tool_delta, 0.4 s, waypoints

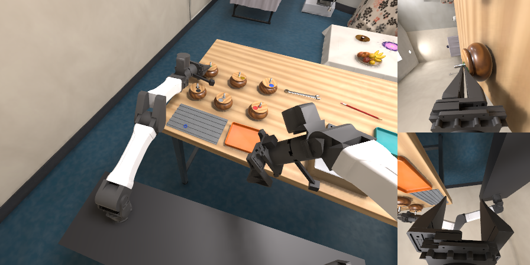R 168 514 212, -61 77 18, -49 -19 -85, 75. L 52 589 817, 51 24 83, -11 97 -21, 3. Camera 1495, 0 83 56, 100 0 0

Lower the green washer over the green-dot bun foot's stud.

R500500500 L500496500502500500513
